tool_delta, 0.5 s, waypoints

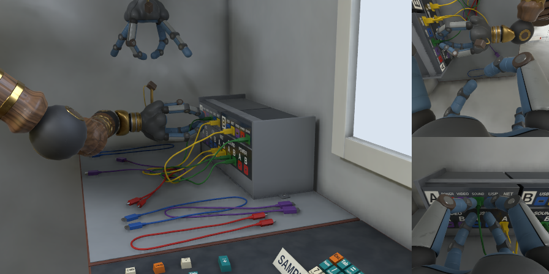R -32 260 1326, 96 4 29, 18 70 -69, 27, tips 0 -24 179, 23 0 178, 0 23 179, -24 0 179. L -174 70 1329, 0 100 0, -56 0 -83, 28, tips 0 23 162, 146 0 157, 0 -24 163, -145 0 158. Base. Camera 1209, -1 23 97, 100 3 0

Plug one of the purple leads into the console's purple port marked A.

R503500418500499500499t500500500i500500500m500501500r500500500 L469501529500500501501t500500500i499500500m500500500r500500500
